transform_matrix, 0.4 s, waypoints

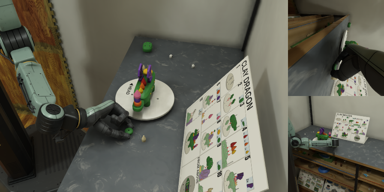R 384 -443 14, 68 -48 -55, 57 82 0, 10, tips 20 37 149, 20 81 150, 8 52 81, -13 49 72. Base. Camera 251 -992 715, 24 68 -69, 94 -34 -1
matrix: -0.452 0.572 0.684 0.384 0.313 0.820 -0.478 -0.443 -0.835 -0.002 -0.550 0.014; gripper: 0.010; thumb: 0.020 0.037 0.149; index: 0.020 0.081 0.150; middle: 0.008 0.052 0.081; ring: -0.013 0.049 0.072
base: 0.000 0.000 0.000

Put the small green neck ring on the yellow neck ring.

matrix: -0.454 0.572 0.684 0.384 0.313 0.821 -0.479 -0.443 -0.835 -0.003 -0.551 0.028; gripper: 0.000; thumb: 0.020 0.042 0.148; index: 0.021 0.076 0.149; middle: 0.008 0.053 0.079; ring: -0.013 0.050 0.070
